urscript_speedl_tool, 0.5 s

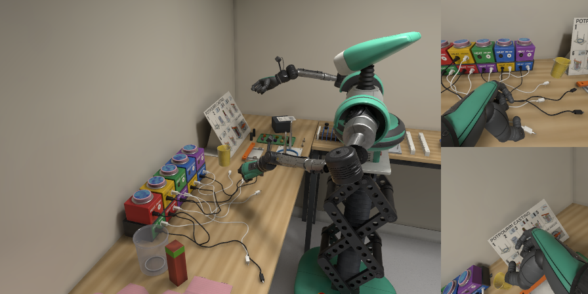R 163 534 1792, -72 47 -51, -49 16 86, 16, tips 17 25 107, 17 69 108, 7 44 74, -10 40 66, -21 39 60. L 108 776 1317, 11 82 56, 99 -4 -15, 19, tips 16 -21 106, 17 -67 107, 6 -44 74, -10 -40 66, -21 -39 59. Base. Camera 895, -2 43 90, 100 4 0

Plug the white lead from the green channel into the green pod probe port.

speedl(in_tool([0.000, 0.000, 0.000, 0.00, 0.00, 0.00]), a=5) # right
rq_move(212) # right
set_thumb([0.000, 0.000, 0.000]) # right
set_index([0.000, 0.000, 0.000]) # right
set_middle([0.000, 0.000, 0.000]) # right
set_ring([0.000, 0.000, 0.000]) # right
set_little([0.000, 0.000, 0.000]) # right
speedl(in_tool([-0.031, 0.010, 0.081, -0.32, -0.15, 0.59]), a=5) # left
rq_move(214) # left
set_thumb([0.002, -0.010, 0.000]) # left
set_index([0.000, -0.002, 0.001]) # left
set_middle([0.001, 0.000, 0.001]) # left
set_ring([0.000, 0.000, 0.000]) # left
set_little([0.000, -0.003, 0.000]) # left
set_base([0.000, 0.000, 0.000])
